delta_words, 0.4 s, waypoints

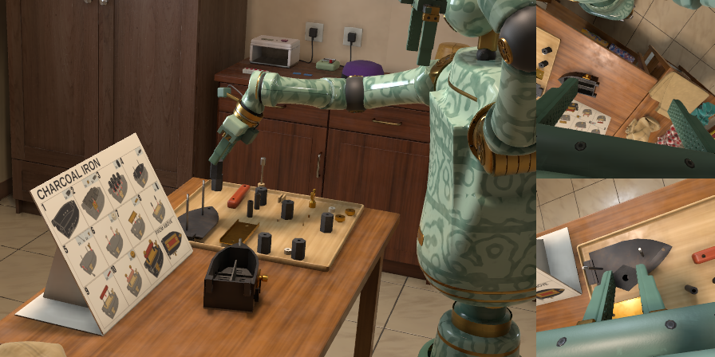R -78 673 2028, -48 87 11, 37 9 93, 27. L 270 283 1485, -4 100 0, 0 0 -100, 110. Base. Camera 1635, 2 33 94, 100 -6 0

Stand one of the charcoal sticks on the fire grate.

R right 14 down 1 near 155 tipnear 4 ccw 7 tipleft 1 close 4 L right 0 tipaway 0 B500500500
